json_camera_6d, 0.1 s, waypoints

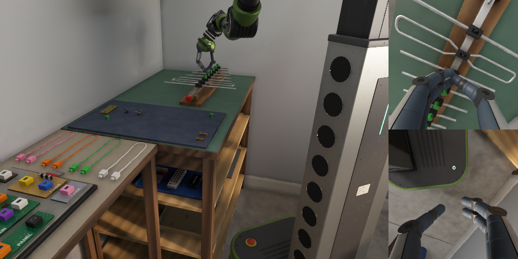R 599 194 1256, -5 85 52, -37 -50 78, 30, tips 0 -24 146, 12 23 147, -12 23 147. L 56 -299 1463, 0 91 42, -100 2 -5, 0, tips 0 4 144, 12 -6 146, -12 -6 147. Base. Camera 1260, 0 -91 -42
{"right": {"position": [0.599, 0.194, 1.256], "rotation": [-0.929, 0.154, -0.336, -0.367, -0.500, 0.785], "gripper": 0.030, "thumb": [0.000, -0.024, 0.146], "index": [0.012, 0.023, 0.147], "middle": [-0.012, 0.023, 0.147]}, "left": {"position": [0.056, -0.299, 1.463], "rotation": [0.051, 0.421, -0.905, -0.999, 0.019, -0.047], "gripper": 0.000, "thumb": [0.000, 0.004, 0.144], "index": [0.012, -0.006, 0.146], "middle": [-0.012, -0.006, 0.147]}, "base": [0.000, 0.000, 0.000]}

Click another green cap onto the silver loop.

{"right": {"position": [0.599, 0.194, 1.255], "rotation": [-0.929, 0.155, -0.335, -0.367, -0.503, 0.783], "gripper": 0.030, "thumb": [0.000, -0.024, 0.146], "index": [0.012, 0.023, 0.147], "middle": [-0.012, 0.023, 0.147]}, "left": {"position": [0.058, -0.278, 1.412], "rotation": [0.037, 0.430, -0.902, -0.999, 0.012, -0.035], "gripper": 0.018, "thumb": [0.000, 0.019, 0.145], "index": [0.012, -0.018, 0.146], "middle": [-0.012, -0.017, 0.147]}, "base": [0.000, 0.000, 0.000]}
